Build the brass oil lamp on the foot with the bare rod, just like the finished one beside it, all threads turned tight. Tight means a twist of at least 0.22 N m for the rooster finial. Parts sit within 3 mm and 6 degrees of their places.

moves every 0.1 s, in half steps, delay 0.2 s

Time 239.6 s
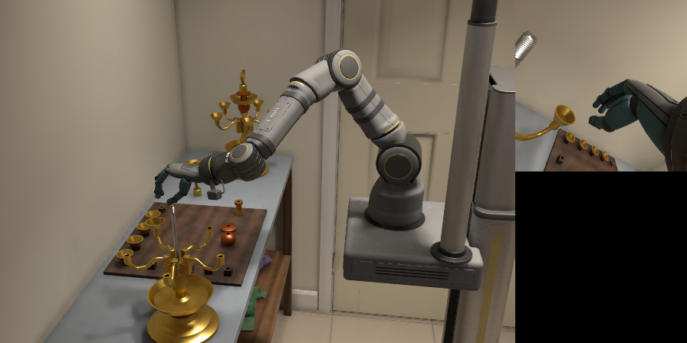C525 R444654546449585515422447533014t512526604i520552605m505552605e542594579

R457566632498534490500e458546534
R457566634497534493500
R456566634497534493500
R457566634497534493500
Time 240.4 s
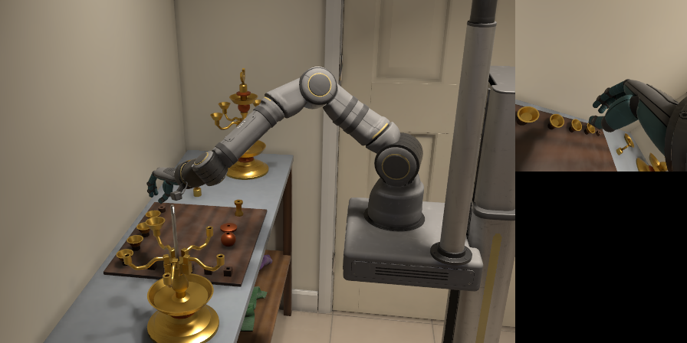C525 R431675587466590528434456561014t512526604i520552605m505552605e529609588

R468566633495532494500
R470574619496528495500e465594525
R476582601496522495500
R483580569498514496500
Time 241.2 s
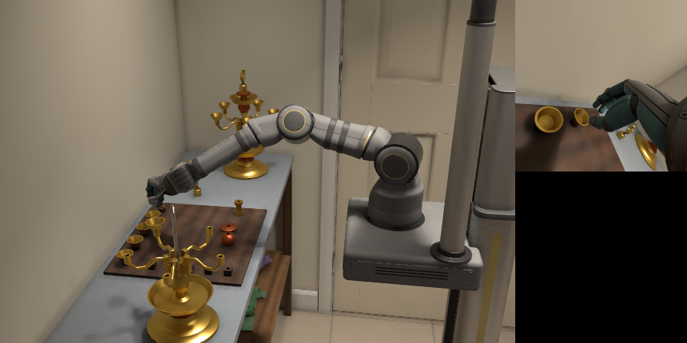C525 R423697619480593531449463578014t512526604i520552605m505552605e520633593

R501502502
hold
hold
hold
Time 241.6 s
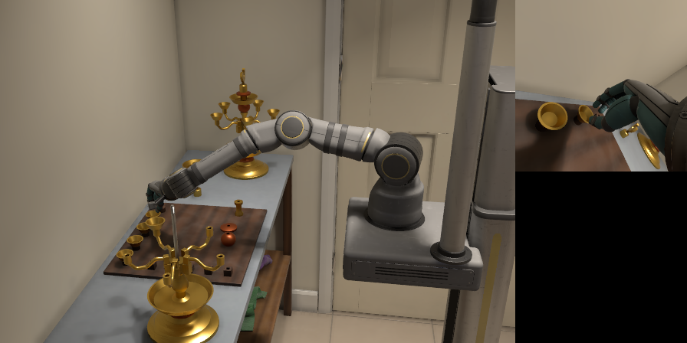C525 R423699620479593531449463578014t512526604i520552605m505552605e520634593

R502508499510500508500
R502520499522500514500
R500534500531500519500
R499542503531500521500
R496546506523500518500
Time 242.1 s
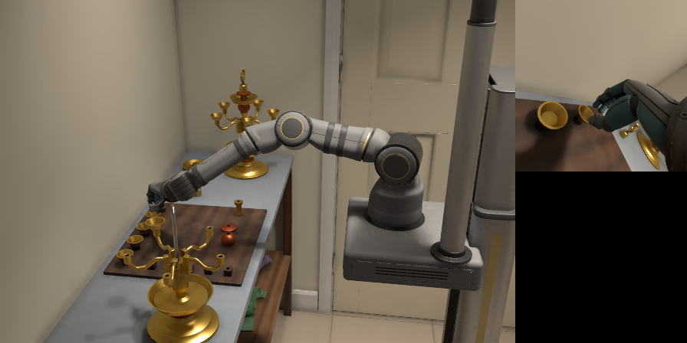C525 R423701620476590537451456575014t512526604i520552605m505552605e519635591

R493544510
R495530509
R496516506503500501500
hold
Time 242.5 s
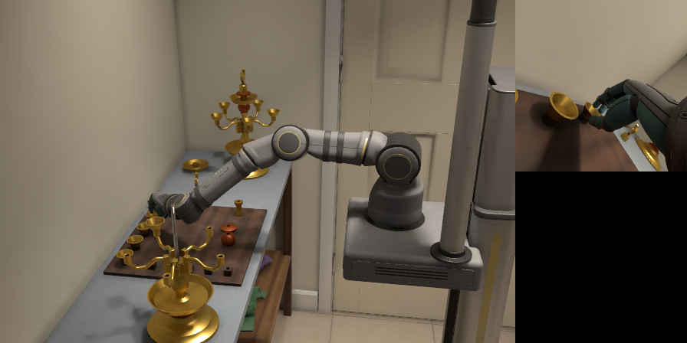C525 R422708621468582547455443569014t512526604i520552605m505552605e517643588

Rt501502500i500497500m500498500
Rt501504500i500495500m500496500
R501500502t500504500i500495500m500496500
Rt500504500i500495500m500496500
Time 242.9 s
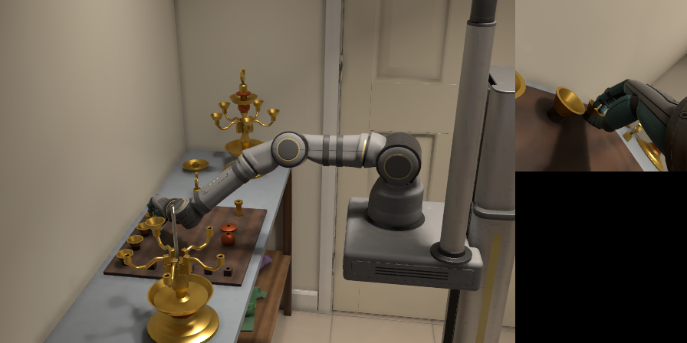C525 R421709622468582548455442569012t513527604i520551605m505551605e517644587

Rt500504500i500494500m500496500
Rt500504500i500494500m500496500
Rt500499500i499499499m500495500
Rt500504498i499497498m500499499
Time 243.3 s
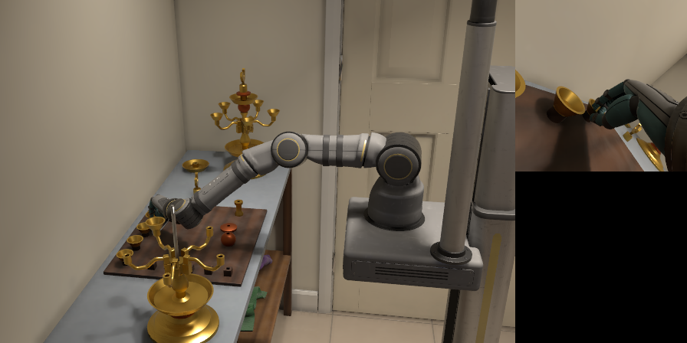C525 R421709622468582548455442569003t513531605i521545606m505547605e517644587

Rt501511496i498494497m500497498
Rt502517494i498494497m500495497
Rt502517494i498494497m500494497
Rt502518493m499493496
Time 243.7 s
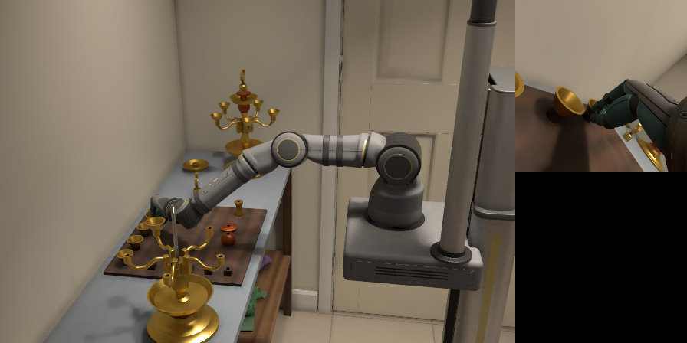C525 R421709622468582548455442569001t512531604i520542605m505545605e517644587

Ri499493497m499493497
hold
Rt503517494
hold
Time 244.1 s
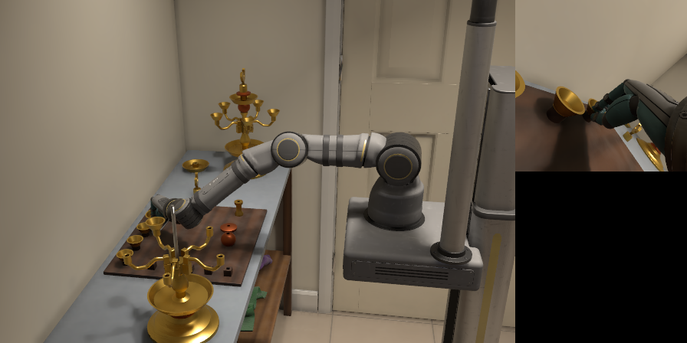C525 R421709622468582548455442569000t512531604i519542605m505545605e517644587

hold
R501484497
R504466494
R508448488
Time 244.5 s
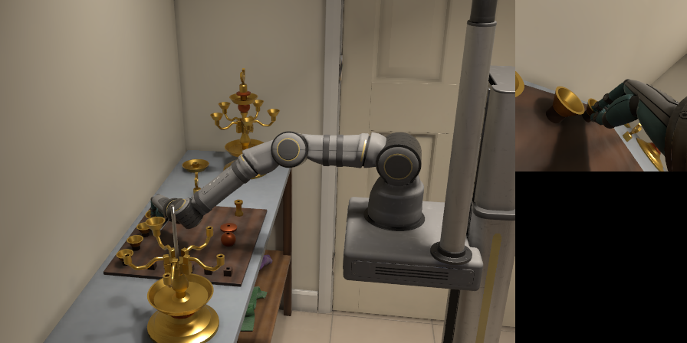C525 R422709622468582548455442569000t512531604i520542605m506545605e517644587

R516438477i498495498m499493496
R528434456497502499500
R543432434
R557428413495502498500e523406492
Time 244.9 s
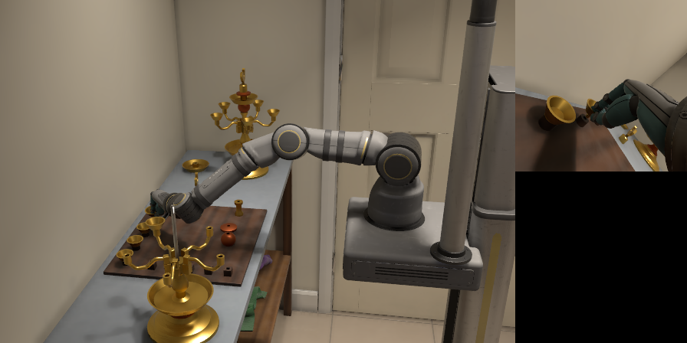C525 R423702619468582548455443569000t512531605i520541605m505545605e518635588

R566428400494502496500e529406487
R572426393e533410485
R573426390494498496500
R574428387494496496500
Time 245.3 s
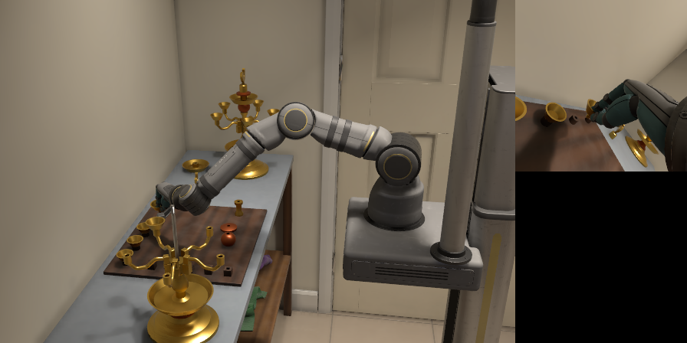C525 R431691606469583546455445570000t512531605i519541605m505545605e522620586

R577428388493492494500
R579430387495488494500
R579432387495486494500
R580434387495484494500
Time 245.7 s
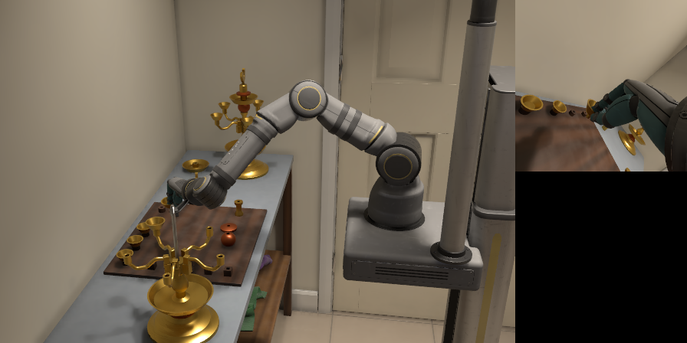C525 R442680589470585542452448571000t512531605i519541605m505545605e529607583

R578434386494482492500
R577436384495482494500
R573436381495482494500e550456475
R570438378495482494500
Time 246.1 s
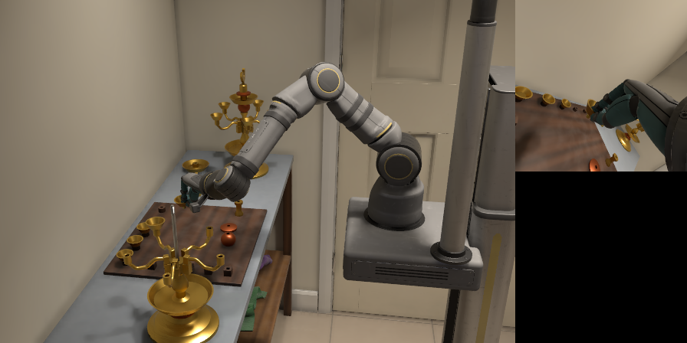C525 R455670571469587537445451568000t512531605i519541605m505545605e538597578

R566440375496484495500
R562442375496484495500
R559446374496484495500
R553456379496484495500
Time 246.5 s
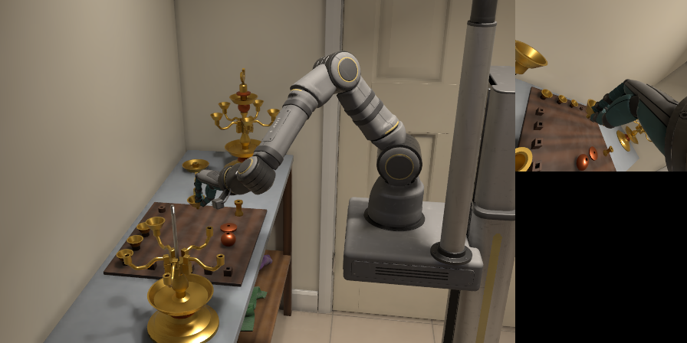C525 R465661552468589532437454563000t512531605i519542605m505545605e544592574

R544468390497484497500t504518493i500496498
R525496425
R503518463497492499500
R493524490
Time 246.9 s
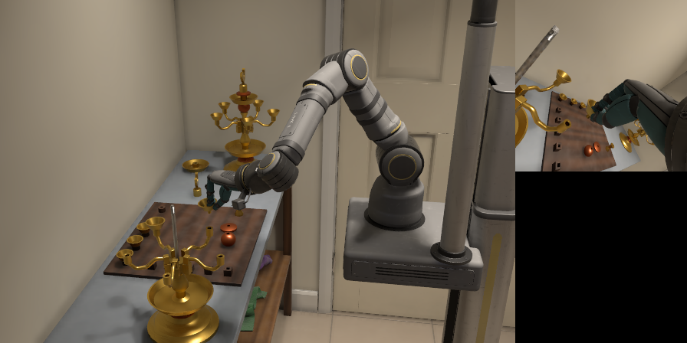C525 R473654535467590528432457559000t512531605i520542605m505545605e546591569

hold
hold
hold
hold
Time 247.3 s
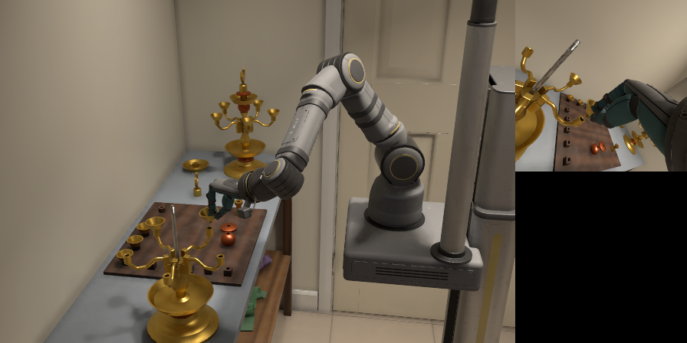C525 R473657530467591526430458557000t512531605i520541605m505545605e544593567

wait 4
R500502504498500505500e495502504
R502506504496502515500
R502510505496502524500
R504512505495500528500t504516494i499498499m499494497
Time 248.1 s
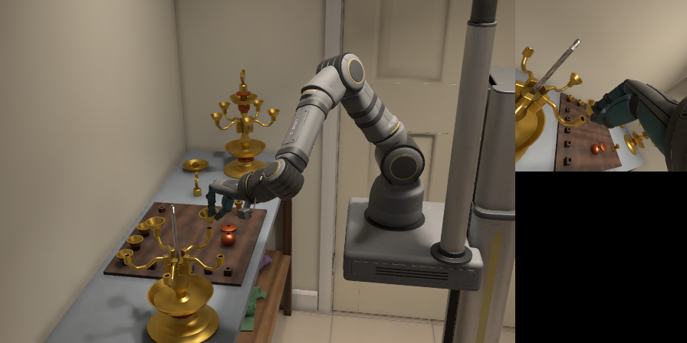C525 R473657530466590526430457557000t512531605i520542605m505545605e544593567

R503512503496500526500t504514495i499499499m500495497
R502510504
R501508502
R499506503
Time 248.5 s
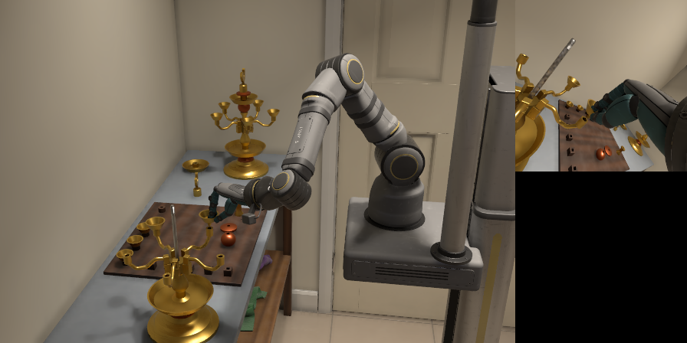C525 R473659530453585524437449558000t513531605i520542606m506545605e543593567

R499508503
R499508503
R501510502
R501512502
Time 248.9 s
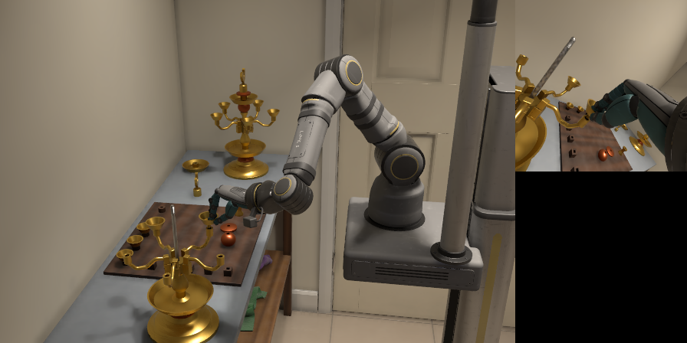C525 R473661531452584524438448559000t513531604i520543606m506545605e542594566

R501512502
R499514503
R499512503
hold
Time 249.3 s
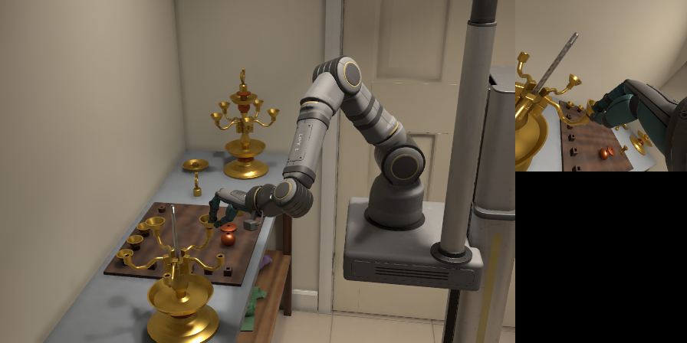C525 R473663531452584524438448559000t513531604i520543606m506545605e541595566

hold
hold
R501498502
hold
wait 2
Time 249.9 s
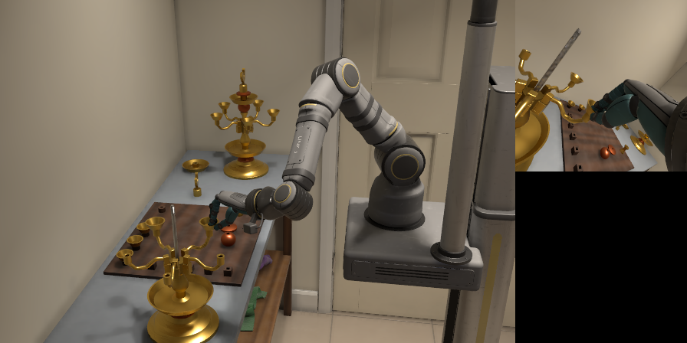C525 R473664531452584524438448559000t513531604i520543606m506545605e541595566

R485498511
R470498520500498500500
R453500528
R443500528
R436500524500498500500
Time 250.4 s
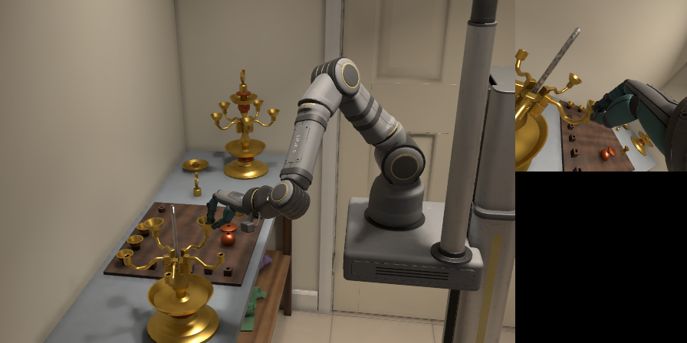C525 R470664533452584524438448558000t513532604i520543606m506545605e540595567

R432500520
R431500512
R430500505500498500500e469528503
R430500496e467534500
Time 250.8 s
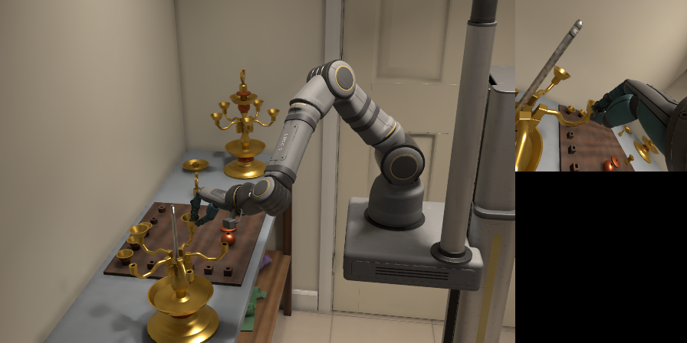C525 R460664536452584524437448558000t513532604i520543606m506545605e538597568

R432500491
R439498486498498501500
R450498486t502511496m499496498
R466498489t500504499i500499500m500499500
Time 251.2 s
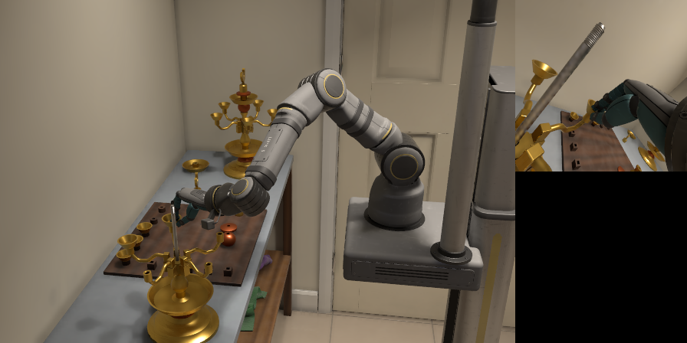C525 R450664535452585523437448558000t513532604i520543606m506545605e533602568

R482500495501498502500t500499500i500501500m500501500
Rt500499500i500502501
Rt500498500m500502500
Rt501498500i500504501m500502500
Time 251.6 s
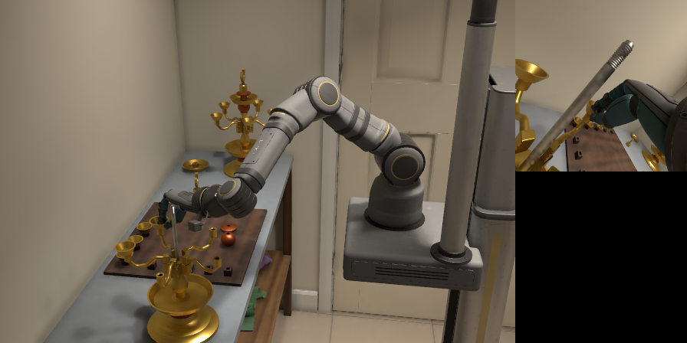C525 R445664533451584523437448557003t513530605i520544606m506546605e531605566

Rt501494500i500507500m500506500
Rt500495500i500511500m500504500
Rt499498500i500506499
Rt499501500i500502499m499501500
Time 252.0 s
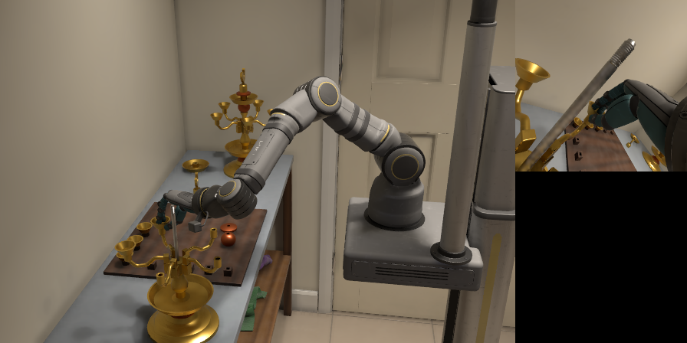C525 R445664533451584523436448557013t513525605i520551607m506551605e530605566

hold
hold
R508480499i500499500
R515458495
R520432495
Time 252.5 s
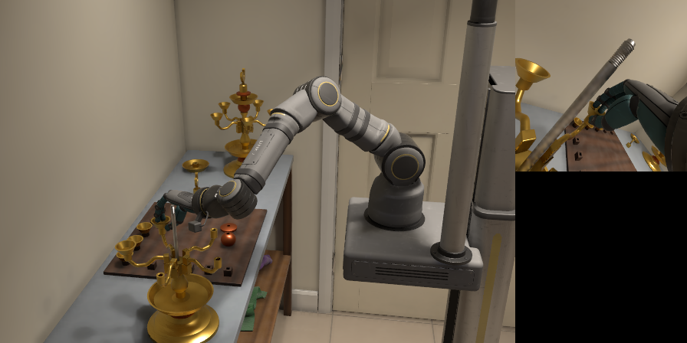C525 R445663533451584523436448557013t512526605i520553606m505552605e531605566

R519420502499500498500m500501501
R510430531498502496500i500501500
R499452566498504495500m500501500
R485488601497506493500e521474552
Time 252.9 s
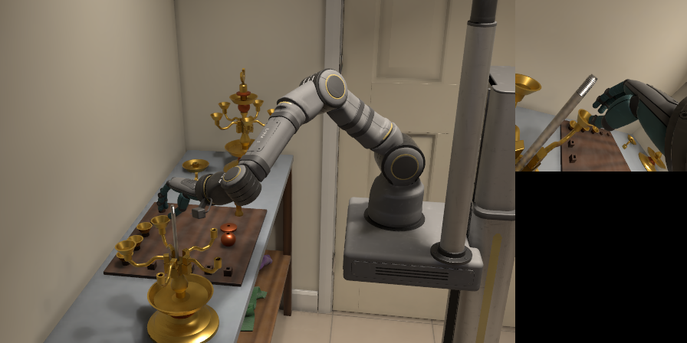C525 R448654532451584523436448557013t512526605i520552606m505552605e534601566

R471518625498506490500e512486556
R457540634499506487500e497502556
R447552634499504487500
R438560629499504487500
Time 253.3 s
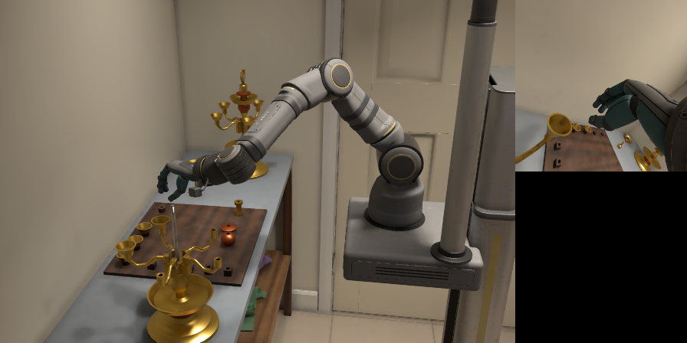C525 R445653549456587523436452559014t512526605i520553606m505553605e538597575

R433564627500502489500
R431568624500504489500
R433572623500504489500
R440580619500508489500
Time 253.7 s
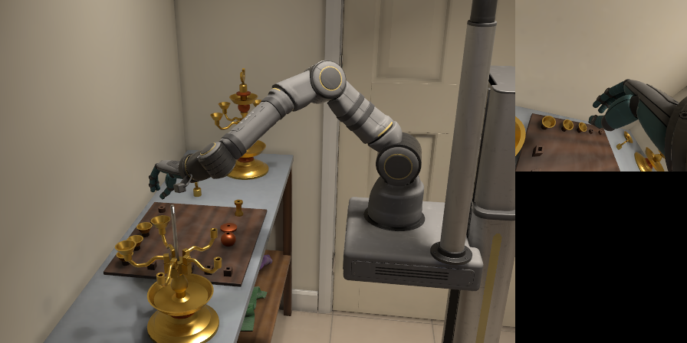C525 R435663569462590523434456561014t512526605i520553606m505553605e534601581

R447588616500512491500
R455596613500518491500e452582526
R462602605501522493500e454590521
R470608593501520493500
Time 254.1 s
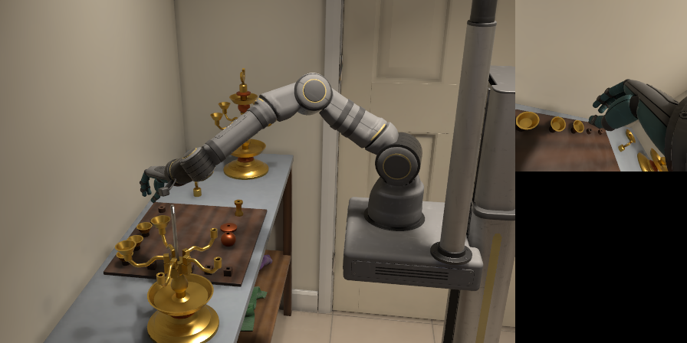C525 R426676587469592525435460565014t512526605i520553606m505553605e527612586

R476610577500516496500
R482598552501510497500
R488580532
R496550515
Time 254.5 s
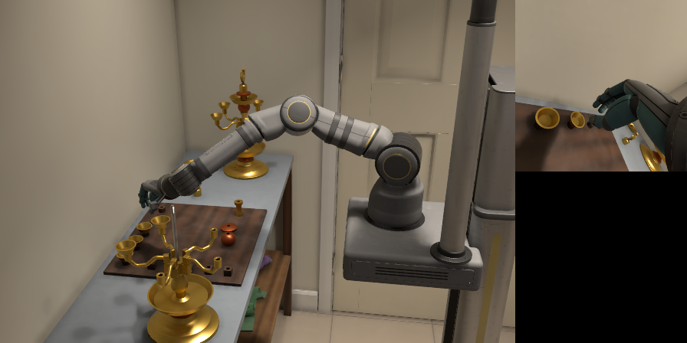C525 R422691599475593528440462570014t512526605i520553606m505553605e522622588

R498526505
R501508502500500500500
R500502500
hold
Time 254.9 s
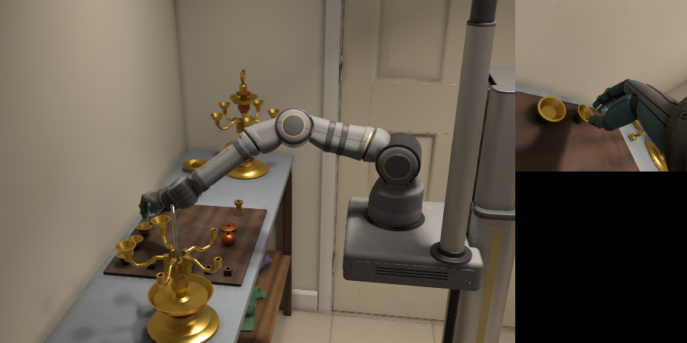C525 R421699602475593529441462571014t512526605i520553606m505553605e519630587

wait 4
R499508503510500508500
R499520503518500516500
R495534504528500523500
R494542505529500524500
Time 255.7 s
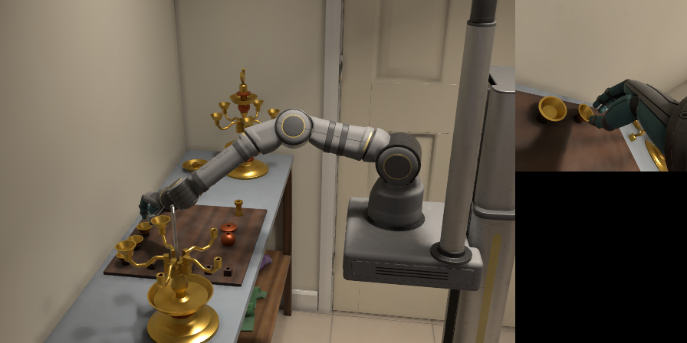C525 R421699602475592529441461571014t512526605i520553606m505553605e519631587

R491546509522500519500
R491544509
R493532510505500506500
hold
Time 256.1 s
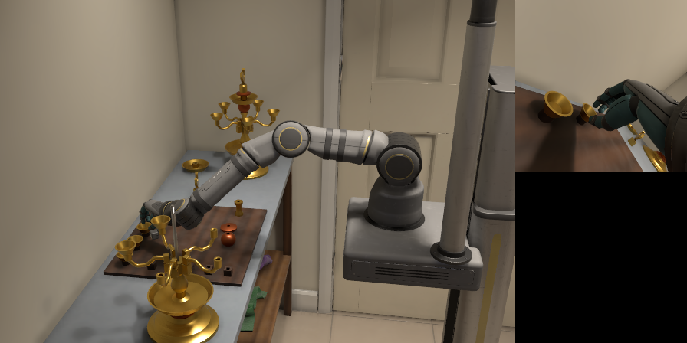C525 R419706604464583543447444564014t512526605i520553606m505553605e517639582

hold
Rt500504500i500496500m500497500
R500500500t500506500i500494500m500495500
Ri500494500m500495500
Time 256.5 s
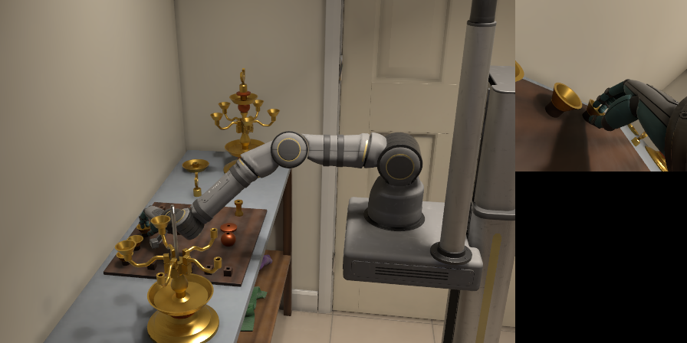C525 R419709604463582544448443563014t512526605i520553606m505553605e516642581

Rt500506500i500493500m500495500
Rt500505500i500493499m500495500
Rt500501500i500498499m500495500
Rt501506498i499496499m500498499
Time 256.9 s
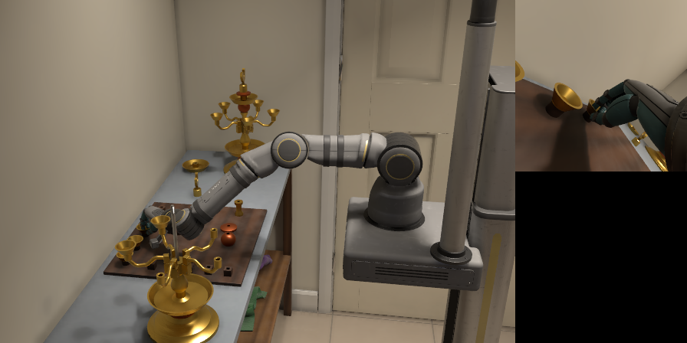C525 R419709604463582544448443563002t513532605i521547607m505547606e516642581

Rt501513495i498493498m500497497
Rt502519492i497490496m499494496
Rm499493496
hold
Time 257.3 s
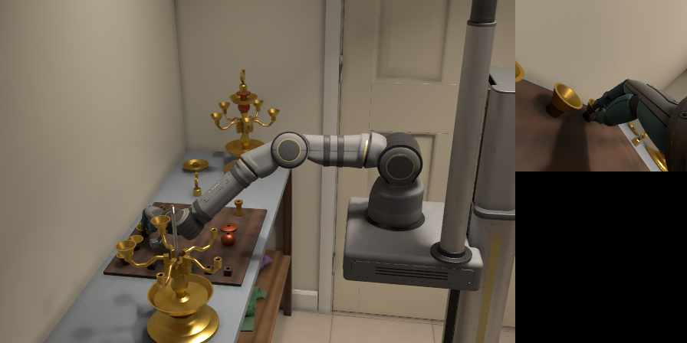C525 R419709604463582544448443563000t513533605i521545606m506546605e516642581

hold
R503482501
R504466498
R508450494
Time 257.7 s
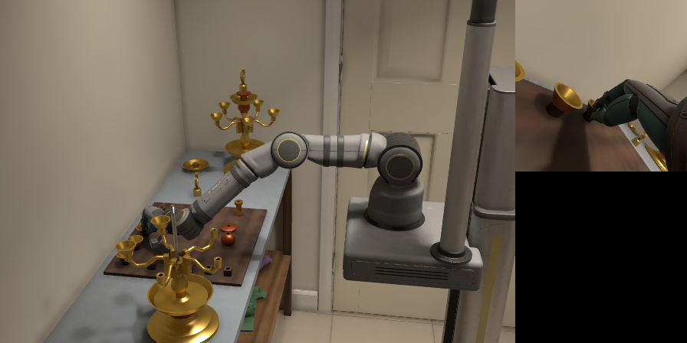C525 R419709604463582544448443563000t512534604i520545606m505546605e516642581

R517442488499500498500e510442513
R531434477499498498500e516424515
R547426463498498496500
R564420447498496495500
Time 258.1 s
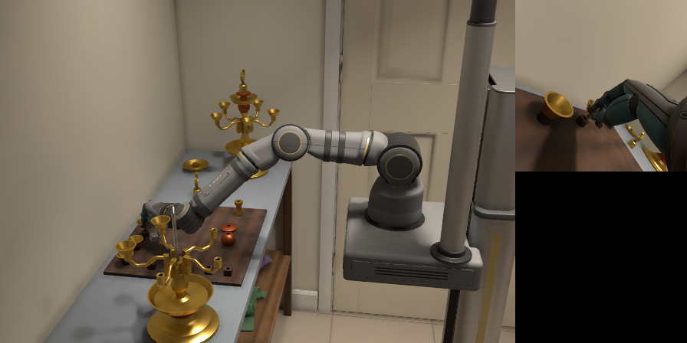C525 R420703603463582543448443563000t512534604i520545606m505546605e517636582

R578416436496498495500
R586414428495498494500
R591414424495498494500
R592418421495500494500
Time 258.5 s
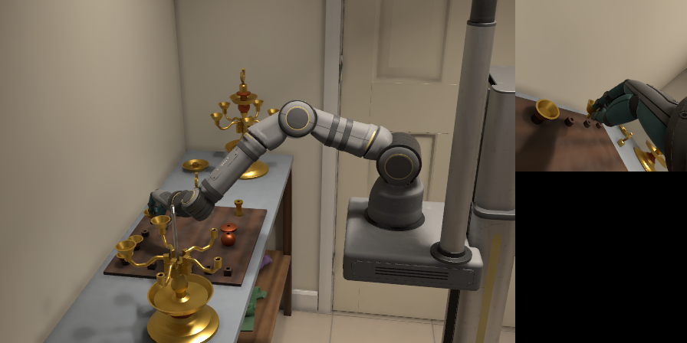C525 R430690595464583541445445563000t512534604i520545606m505546605e523617583

R590422417495500494500
R591426415495502494500e557428481
R589428411493502494500e557436481
R590430409493502494500
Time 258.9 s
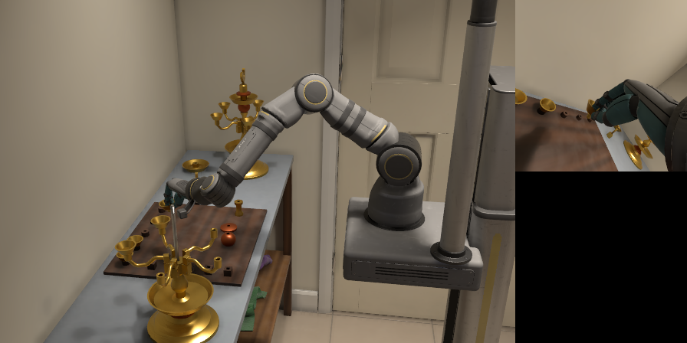C525 R443678583466586539443448564000t512534604i520545606m505546605e532603581

R587432406493502494500
R584436400493500494500
R577438395493496494500
R572442388496492495500
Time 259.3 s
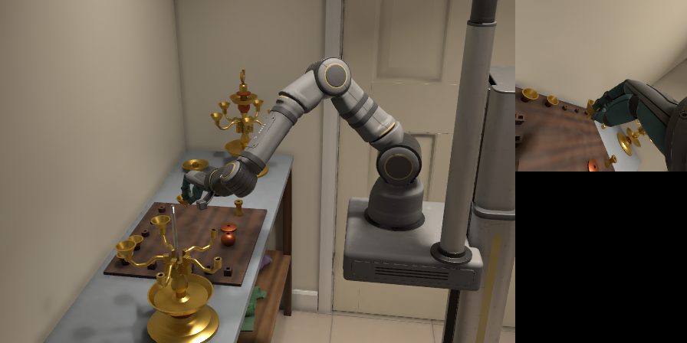C525 R457667568468588536443452566000t512534604i520545606m505546605e541594577

R565446383496488495500
R558450377496486495500
R551456376496484495500e508496470
R540468381497482497500e496504471
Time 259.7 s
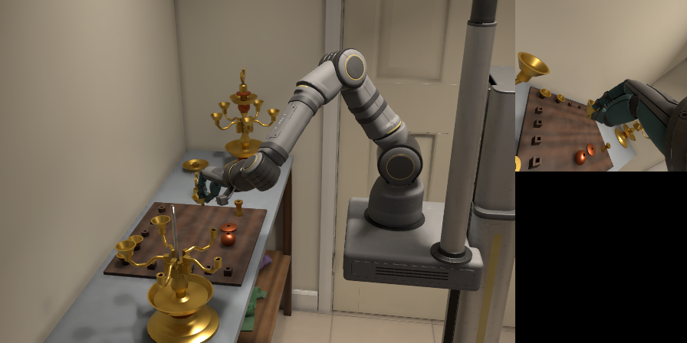C525 R467659553469589533439454565000t512534604i520545606m505547605e546591573

R531486394497482497500e486512474
R512508429497486499500
R498524466499490498500t503516494m500492496
R490524493
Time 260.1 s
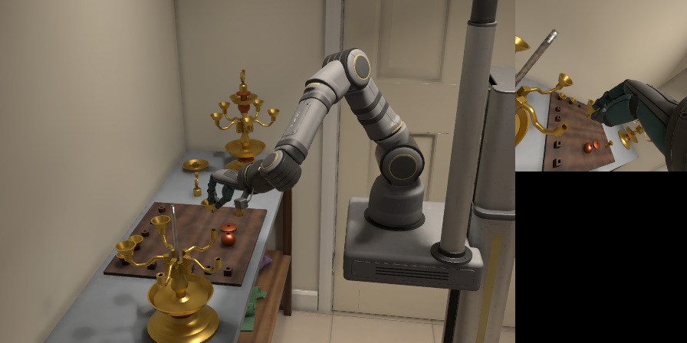C525 R475654532467590528432457560000t512534604i520545606m505547605e546591567

hold
hold
hold
hold
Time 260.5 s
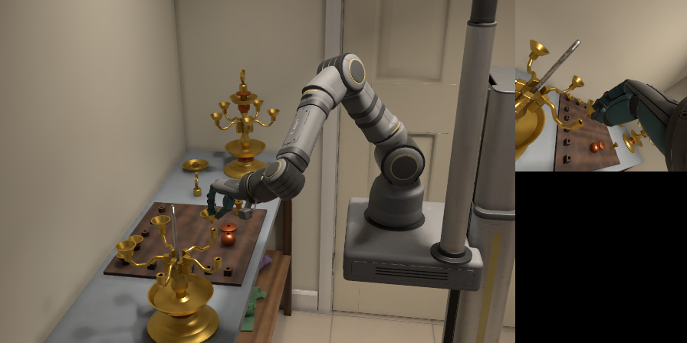C525 R474657530467591527430457557000t512534604i520545606m506546605e544593567

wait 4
R503500501498500505500
R505504498497500512500
R509508496498502521500m498491495
R511510495498502525500
